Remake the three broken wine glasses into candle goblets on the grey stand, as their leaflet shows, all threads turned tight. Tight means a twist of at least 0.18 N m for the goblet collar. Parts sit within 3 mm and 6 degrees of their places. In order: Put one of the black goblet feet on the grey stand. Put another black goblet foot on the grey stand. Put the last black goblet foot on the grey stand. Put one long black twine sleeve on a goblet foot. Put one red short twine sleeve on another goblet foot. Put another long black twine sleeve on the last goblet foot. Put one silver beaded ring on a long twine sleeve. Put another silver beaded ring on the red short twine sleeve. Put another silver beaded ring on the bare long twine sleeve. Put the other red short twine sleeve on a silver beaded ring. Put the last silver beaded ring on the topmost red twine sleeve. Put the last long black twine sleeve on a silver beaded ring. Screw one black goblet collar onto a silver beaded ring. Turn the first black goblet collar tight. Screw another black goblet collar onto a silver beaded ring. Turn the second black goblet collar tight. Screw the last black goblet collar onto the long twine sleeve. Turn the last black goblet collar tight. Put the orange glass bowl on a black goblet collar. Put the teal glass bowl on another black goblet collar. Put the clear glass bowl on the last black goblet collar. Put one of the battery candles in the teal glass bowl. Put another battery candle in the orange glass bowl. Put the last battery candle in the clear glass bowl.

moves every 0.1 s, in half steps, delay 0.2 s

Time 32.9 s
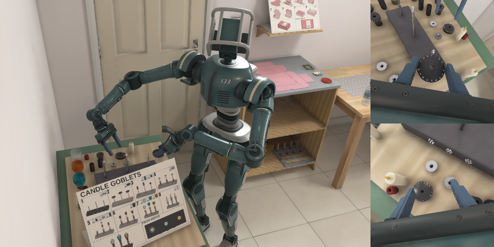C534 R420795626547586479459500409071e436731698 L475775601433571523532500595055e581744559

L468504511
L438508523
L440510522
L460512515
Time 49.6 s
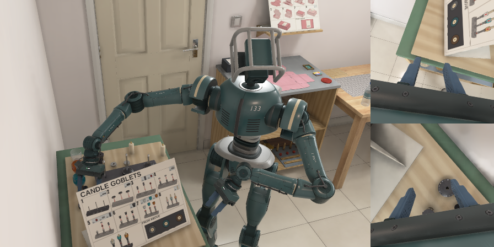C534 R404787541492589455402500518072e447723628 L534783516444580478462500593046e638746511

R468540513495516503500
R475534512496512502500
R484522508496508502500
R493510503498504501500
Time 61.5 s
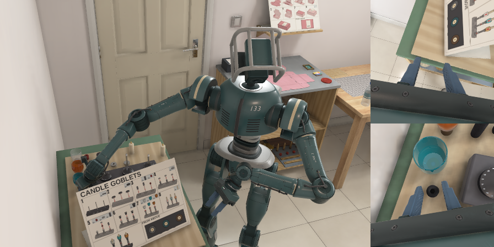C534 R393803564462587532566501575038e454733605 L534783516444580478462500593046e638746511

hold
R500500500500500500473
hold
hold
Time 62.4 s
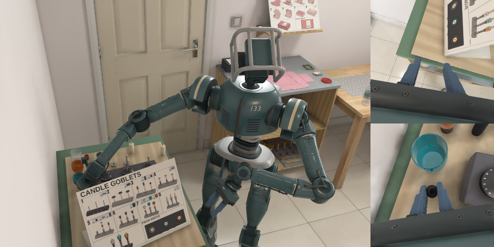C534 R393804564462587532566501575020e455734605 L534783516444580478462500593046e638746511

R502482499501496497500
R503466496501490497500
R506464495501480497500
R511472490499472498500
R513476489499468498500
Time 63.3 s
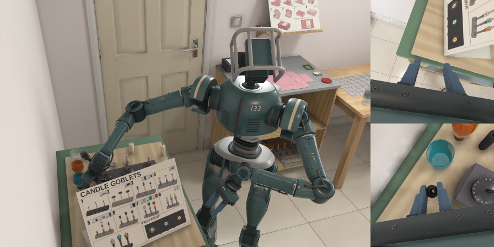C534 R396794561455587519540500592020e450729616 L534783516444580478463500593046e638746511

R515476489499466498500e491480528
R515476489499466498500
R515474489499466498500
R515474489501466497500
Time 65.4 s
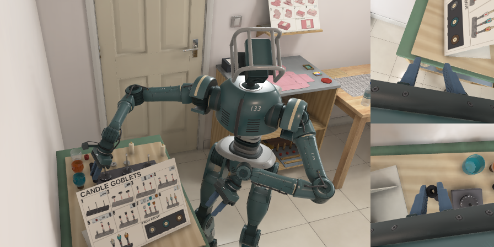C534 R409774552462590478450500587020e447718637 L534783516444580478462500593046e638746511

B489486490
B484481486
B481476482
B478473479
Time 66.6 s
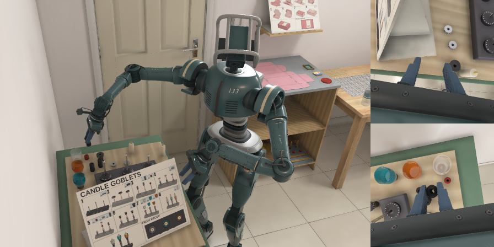C534 R386774621459590485466500594020e438718694 L504783564441580487479500598046e607746539

B481476482
B485481485
B489486489
B493491493
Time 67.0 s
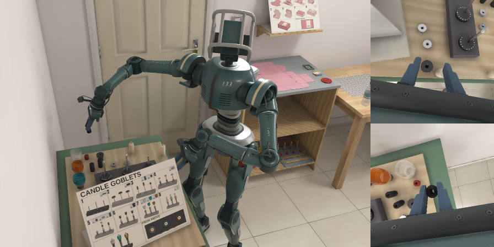C534 R381774647458590488472500596020e437718718 L495782583441580491485500599046e596746553

hold
hold
hold
hold
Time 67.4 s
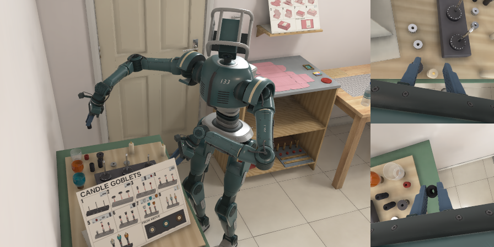C534 R379774654458590488473500596020e437718727 L492783588440580492486500599046e592746557

hold
R518496482500496500500
R539492461498492501500
R556488446499488503500
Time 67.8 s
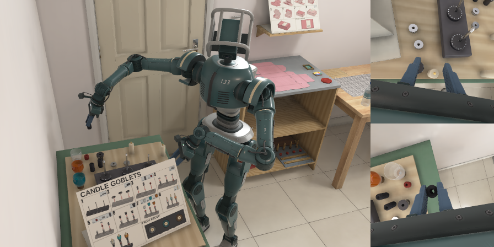C534 R381774652458590488472500596020e437718726 L493783588440580492486500599046e592746557

R567486437499486503500
R571486431498484501500
R572486432498484501500
R572486432499486503500
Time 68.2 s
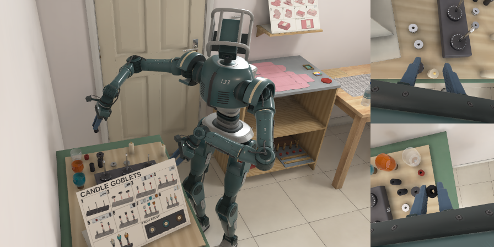C534 R395771639458589483463500593020e436719722 L493783588440580492486500599046e592746557

R572486432501486502500e490496452
R571486431500484500500
R571484431498484501500
R572486432498484501500
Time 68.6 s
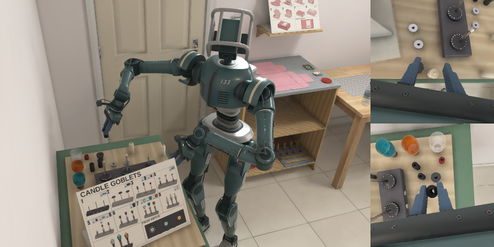C534 R411768624459588478452500588020e434719712 L493783588440580492486500599046e592746557

R572486432498484501500
R572486432499486503500
R572486432497486504500
R567486437496486502500
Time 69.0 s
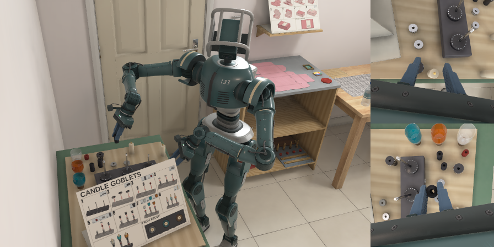C534 R425765611460588473443500582020e434720702 L493783588440580492486500599046e592746557

R558488446498488501500
R543492460500490500500e506490457
R528494475500494500500e505492473
R513496489
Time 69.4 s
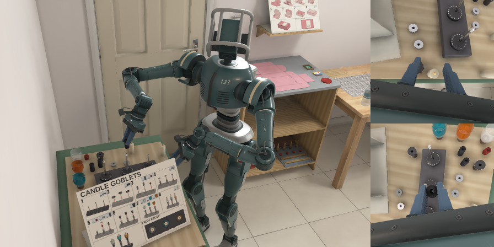C534 R439762599462587468436500577020e435721688 L493783588440580492486500599046e592746557

hold
hold
hold
R490504489
R480508481
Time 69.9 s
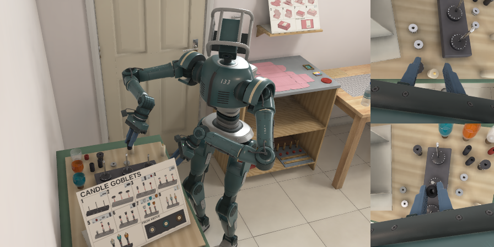C534 R442762596463587467434500575020e436720685 L493783588440580492486500599046e592746557

R482512480
R488514488
R494514496
R497514499
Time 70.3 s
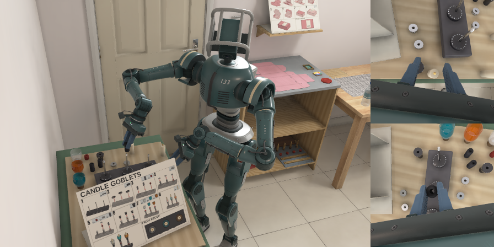C534 R439763593463587467434500576020e436720683 L493783588440580492486500599046e592746557

R500516500
R500518500
R500512500
hold
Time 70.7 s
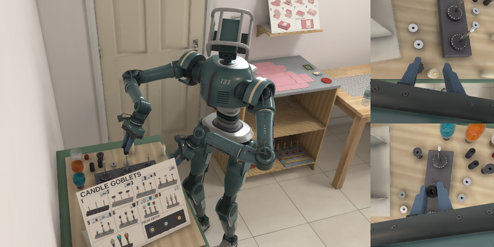C534 R438766593463587467434500576020e437722683 L493783588440580492486500599046e592746557

hold
R502522499
R500544500
R500554500
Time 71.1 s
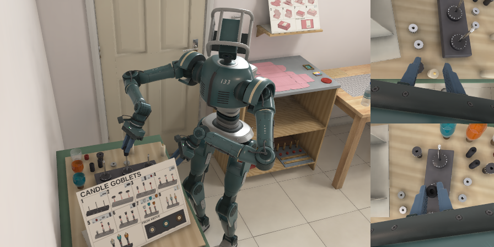C534 R438768593463587467434500575020e437722683 L493783588440580492486500599046e592746557

R500552500
R500552500
R501552502
R500552500
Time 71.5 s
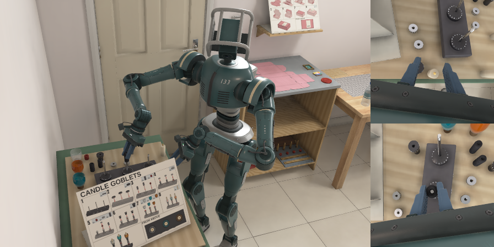C534 R438780593463587467435500576020e438729683 L493783588440580492486500599046e592746557

R500548500
R501532502
R500514500500498500515
hold
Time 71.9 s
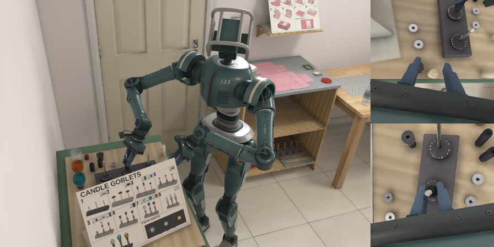C534 R438791593463587467434500576020e439733682 L493783588440580492486500599046e592746557

R500502500500500500500
R500500500
hold
hold
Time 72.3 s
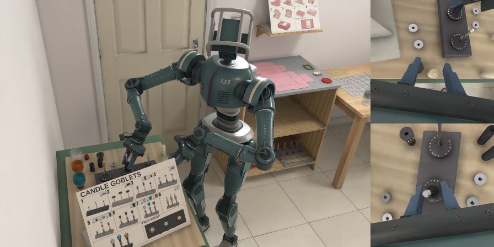C534 R438792593463587467434500575035e439734683 L493783588440580492486500599046e592746557

hold
R498474501e495482498
R498446501501500502500e491470500
R500422500e490460498
R500412500500500500503e491460500
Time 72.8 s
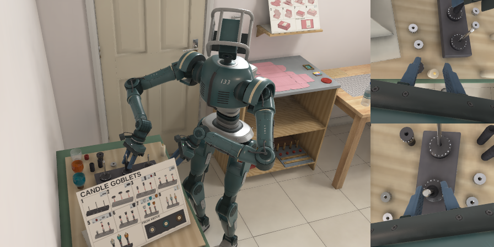C534 R438790593463587467434500575035e439732683 L493783588440580492486500599046e592746557

R494422505
R485442514500502500500
R465462528500504500500
R444474540502504499500
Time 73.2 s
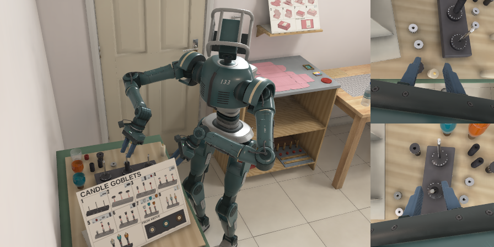C534 R437771594462586467434500575038e436723684 L493783588440580492486500599046e592746557

R428492550502506499500
R420506551500506500500
R420520550500506500500
R420528547500506500500
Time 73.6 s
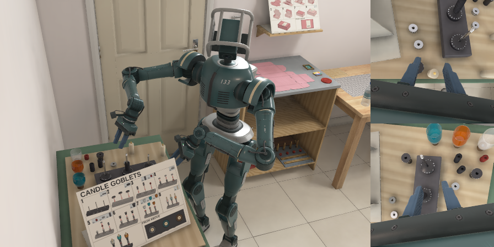C534 R426766601461587469437499577038e435721692 L493783588440580492486500599046e592746557

R418536546500506500500
R420540545500506500500
R423544543500506500500e502506528
R424548541498504501500e502506523
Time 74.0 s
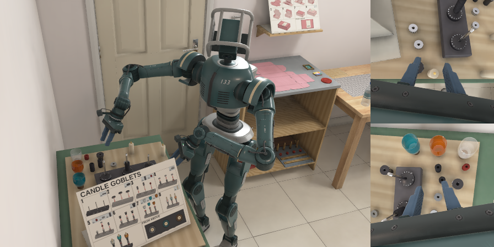C534 R406773613460587471441500580038e434723705 L493783588440580492486500599046e592746557

R428552539498504501500e502512514
R431558537501506502500e503514507
R442560532e504518498
R454556524
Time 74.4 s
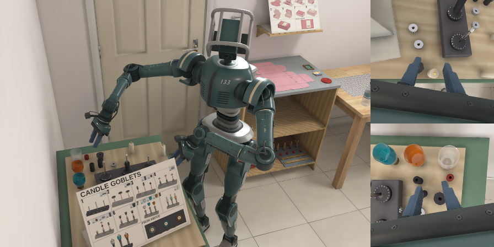C534 R391783621459587471443500582038e435725708 L493783588440580492486500599046e592746557

R470544516
R482528509
R493512503
R498504501500500500500
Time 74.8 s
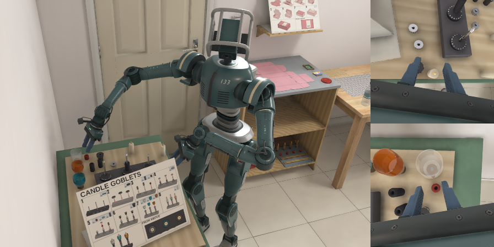C534 R380795626458587473445500583038e435729707 L493783588440580492486500599046e592746557

hold
hold
hold
hold
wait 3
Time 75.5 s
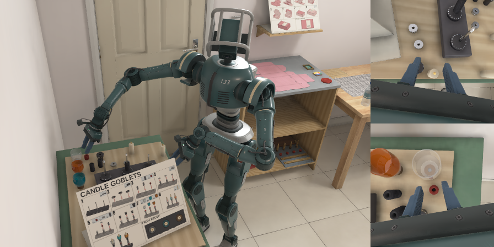C534 R379797626458586472445500583038e435729706 L493783588440580492486500599046e592746557

R499522498
R498542496
R498552496
R499546498
R501534502
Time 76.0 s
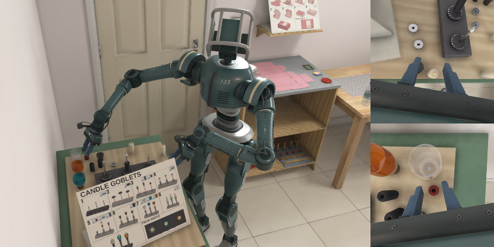C534 R379804626458586472445500583038e436733704 L493783588440580492486500599046e592746557

R502518499
R500508500
hold
hold
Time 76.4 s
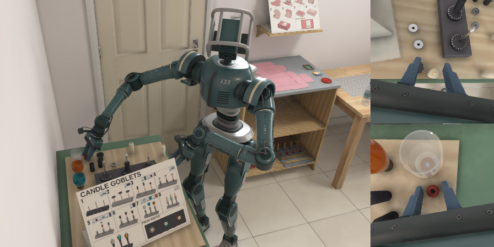C534 R379809626458586472445500583038e437735702 L493783588440580492486500599046e592746557

R500500500500500500473
hold
hold
hold
hold
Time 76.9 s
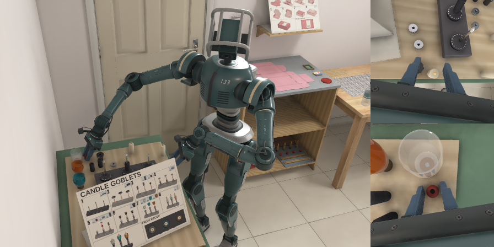C534 R379809626458586472445500583027e437735702 L493783588440580492486500599046e592746557

hold
hold
hold
R504480500500498500500
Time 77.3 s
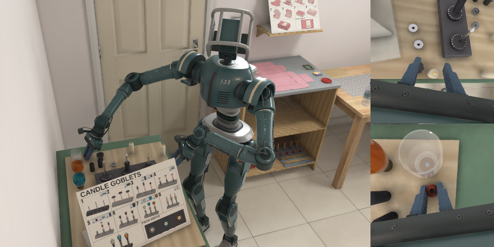C534 R379809626458586472445500583020e437735702 L493783588440580492486500599046e592746557

R512458497500494500500
R527446492499488498500
R543442484499480498500
R551438471500476500500
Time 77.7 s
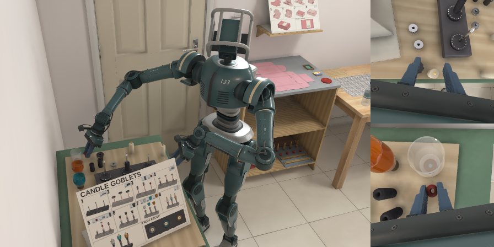C534 R381803625459586471442500581020e436733704 L493783588440580492486500599046e592746557

R555438458500474500500
R556440446499472498500
R555446438501472497500
R551450431502472499500e494480461
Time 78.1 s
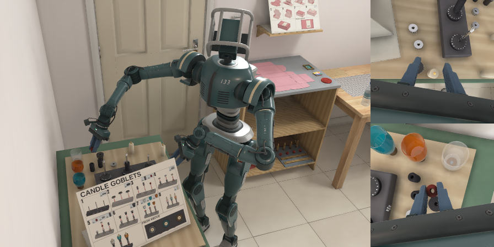C534 R393789618465586463428500569020e435728708 L493783588440580492486500599046e592746557

R551450427500470500500
R551454425500470500500
R549456426500472500500
R544460430500476500500
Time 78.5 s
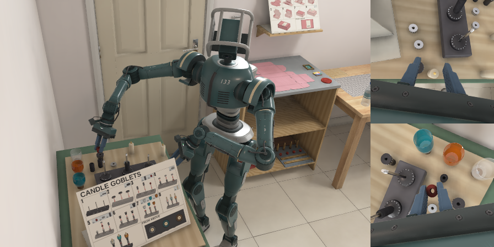C534 R404778603474587457414500551020e434724701 L493783588440580492486500599046e592746557

R540464439499478498500
R528476456499484498500
R517484472498490501500
R509492487498494501500
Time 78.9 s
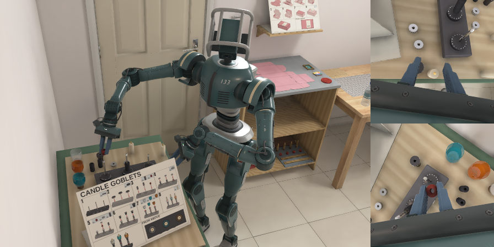C534 R414770589483587453406500535020e435722690 L493783588440580492486500599046e592746557

hold
hold
hold
hold
R494504487
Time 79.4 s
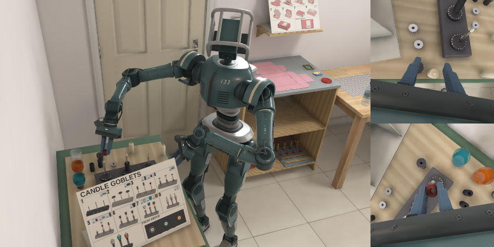C534 R416768586484586452405500532020e436722687 L493783588440580492486500599046e592746557

R491508476
R492512475
R493514486
R497516495
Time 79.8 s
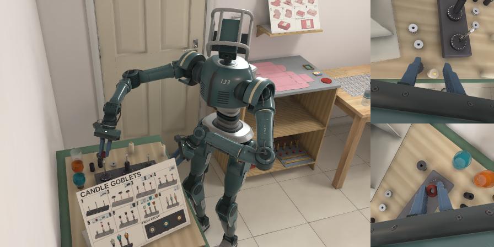C534 R414769583484586452405500532020e436722684 L493783588440580492486500599046e592746557

R499516498
R500516500
R500516500
R500512500
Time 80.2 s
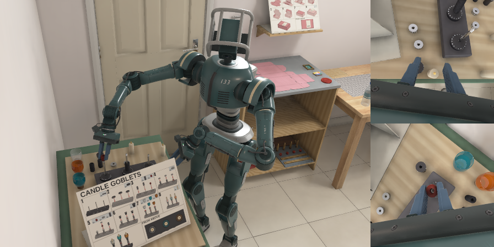C534 R414773582484586452405500532020e437723682 L493783588440580492486500599046e592746557

hold
hold
hold
R500526500
R500552500
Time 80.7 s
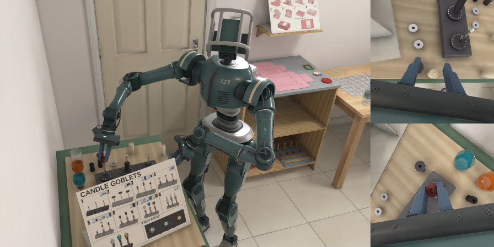C534 R414775582484586452405500532020e437725682 L493783588440580492486500599046e592746557

R500564500
R500562500
R500560500
R501558502
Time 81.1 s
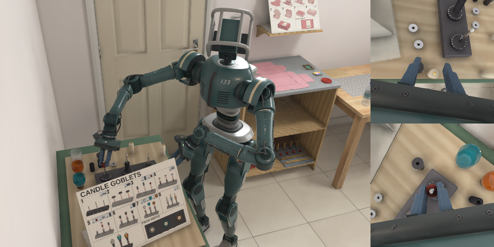C534 R414784582484586452405500532020e438729681 L493783588440580492486500599046e592746557

R501538502
R500516500500500500515
hold
hold
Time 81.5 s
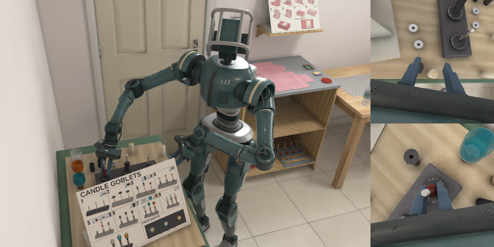C534 R414796582484586452405500532021e440734680 L493783588440580492486500599046e592746557

R500500500
hold
hold
R500474500
R500446500
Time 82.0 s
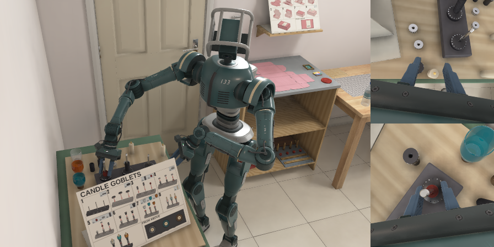C534 R414796582484586452405500532035e440734679 L493783588440580492486500599046e592746557

R498422501
R498410501503500501503
R500418504e489456510
R500438513500500500500
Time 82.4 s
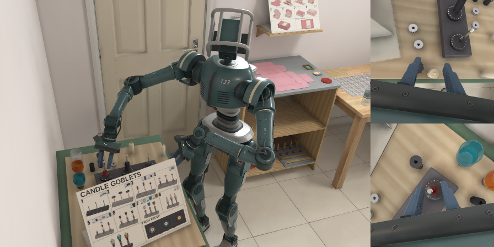C534 R413783582484586452405500532035e439730681 L493783588440580492486500599046e592746557

R496464533
R493488550
R484514563
R476534569
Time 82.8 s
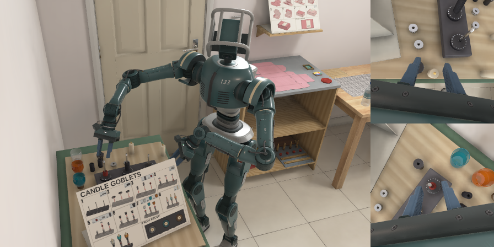C534 R413772589483586453405499532038e435722689 L493783588440580492486500599046e592746557

R469550570
R467560565501500497500
R468564553
R471560545
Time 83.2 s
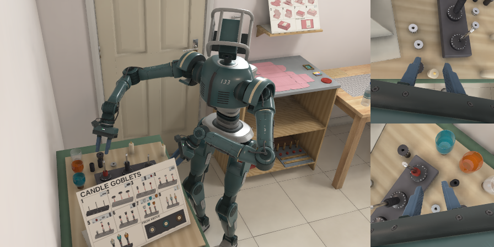C534 R407780602484587453405500532038e434725699 L493783588440580492486500599046e592746557

R478544533
R485526520
R493512508
hold
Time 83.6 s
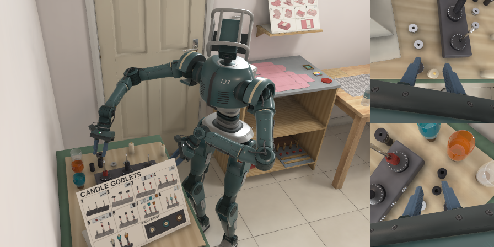C534 R402791610484587453405500532038e435729705 L493783588440580492486500599046e592746557

hold
hold
R500522500
R501544497
R501552497
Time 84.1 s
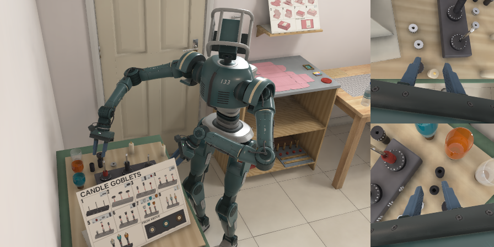C534 R401792611484587453405500532038e436730705 L493783588440580492486500599046e592746557

R500546500
R499534503
R500520500
hold
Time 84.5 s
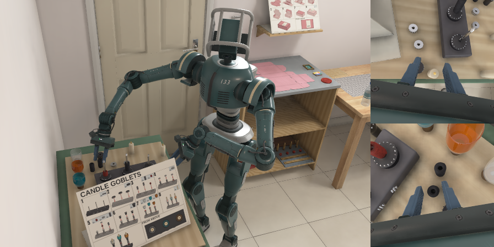C534 R401802611484587453405500532038e436733704 L493783588440580492486500599046e592746557

hold
R500500500501500502473
hold
hold
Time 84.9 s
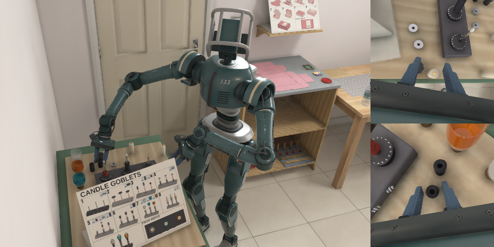C534 R401804611484587453405500532038e437735703 L493783588440580492486500599046e592746557

hold
hold
hold
hold
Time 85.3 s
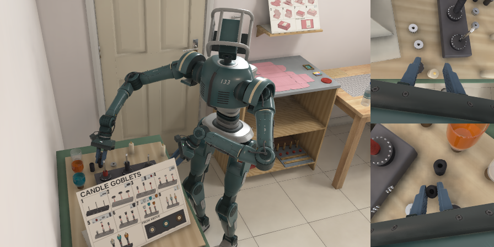C534 R401805611484587453405499532020e437735703 L493783588440580492486500599046e592746557

hold
R507480501499500498500
R518460500
R538450502
R563452501
R579450502e495472527
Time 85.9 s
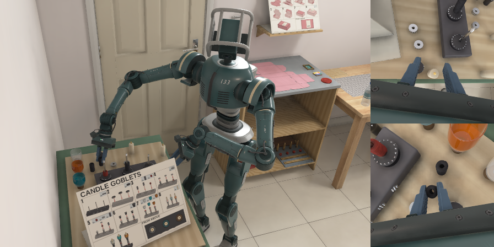C534 R403800611484587453405500532020e436733705 L493783588440580492486500599046e592746557

R587448501
R592450498
R595452494
R597454494
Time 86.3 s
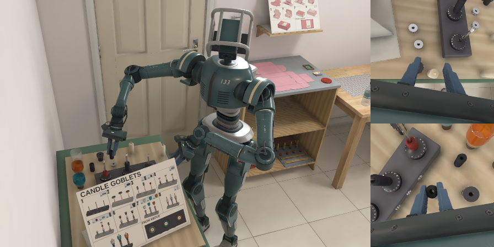C534 R419789611484587453405500532020e435727711 L493783588440580492486500599046e592746557

R598456491
R599460488500500500500
R596464487
R591468487
